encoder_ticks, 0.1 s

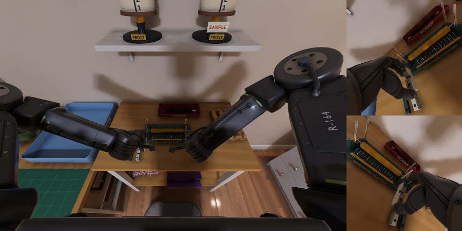R joints 107 19 -133 136 42 -77 135, 387 -69 89, 1 0 -100, 100 -9 1, 47, tips 14 10 104, 20 77 105, 5 61 104, -8 33 49, -18 33 45. L joints 102 43 -131 141 32 -77 119, 390 144 90, 0 0 -100, -100 -9 0, 49, tips 13 -7 105, 20 -75 105, 5 -63 104, -8 -34 50, -18 -33 45. Torso joints 719. Base. Head 0 49. Camera 132 1 587, 66 0 -75, 0 -100 0
3268,2262,535,3592,2521,1176,3590,47,14,10,104,20,77,105,5,61,104,-8,33,49,-18,33,45,3208,2535,552,3653,2410,1172,3397,49,13,-7,105,20,-75,105,5,-63,104,-8,-34,50,-18,-33,45,719,0,0,2048,2049,2603

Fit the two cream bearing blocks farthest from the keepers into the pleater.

3370,2304,576,3553,2643,1248,3474,34,15,15,104,19,66,106,5,64,105,-9,34,48,-18,34,44,3315,2554,602,3615,2562,1224,3295,36,13,-12,105,19,-67,105,5,-65,105,-8,-35,48,-18,-34,44,720,0,0,2048,2051,2603
